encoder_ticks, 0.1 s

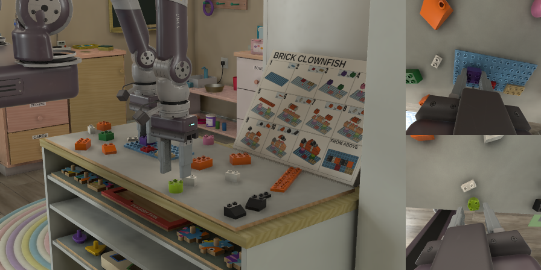R joints 25 20 61 99 -25 0 -14, 291 -294 60, 1 0 -100, 25 -97 0, 46. L joints -20 52 26 83 -1 18 24, 442 48 38, 0 0 -100, 5 -100 0, 30. Torso joints 792. Base. Camera -455 -1345 472, 60 76 -25, 79 -62 -1
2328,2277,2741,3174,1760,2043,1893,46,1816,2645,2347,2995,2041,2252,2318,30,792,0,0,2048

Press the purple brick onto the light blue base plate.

2327,2280,2738,3174,1761,2044,1894,45,1819,2662,2345,2981,2044,2251,2313,21,792,0,0,2048
